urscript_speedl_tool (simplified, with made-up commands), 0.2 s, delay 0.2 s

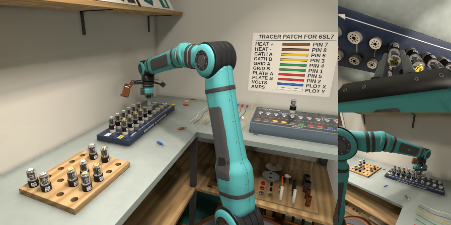R -120 425 1334, 0 100 0, 13 0 -99, 27. Base. Camera 514, 0 33 95, 100 2 0

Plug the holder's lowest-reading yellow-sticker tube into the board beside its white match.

speedl(in_tool([0.000, -0.001, 0.000, 0.00, 0.00, 0.00]), a=5)
rq_move(147)
set_base([0.000, 0.000, 0.00])
